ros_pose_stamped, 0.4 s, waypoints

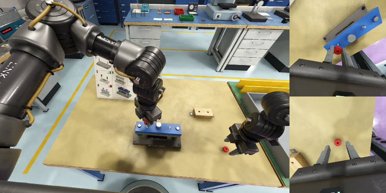R 354 -372 53, 1 0 -100, -100 0 -1, 50. L 395 17 161, 0 0 -100, -77 -64 0, 25. Base. Camera 128 6 629, 66 5 -75, 8 -100 0
right_pose: {position: {x: 0.3535, y: -0.3722, z: 0.0528}, orientation: {x: -0.708, y: 0.706, z: -0.002, w: 0.002}}
right_gripper: {position: 0.0499}
left_pose: {position: {x: 0.3948, y: 0.0165, z: 0.1606}, orientation: {x: 0.907, y: -0.422, z: -0.002, w: 0.001}}
left_gripper: {position: 0.0245}
base: {forward: 0.0000, left: 0.0000, turn_left: 0.000}

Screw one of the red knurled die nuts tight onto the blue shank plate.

right_pose: {position: {x: 0.3533, y: -0.3723, z: 0.0528}, orientation: {x: -0.708, y: 0.706, z: -0.002, w: 0.002}}
left_pose: {position: {x: 0.3946, y: 0.0171, z: 0.1531}, orientation: {x: 0.907, y: -0.422, z: 0.000, w: -0.001}}
left_gripper: {position: 0.0000}
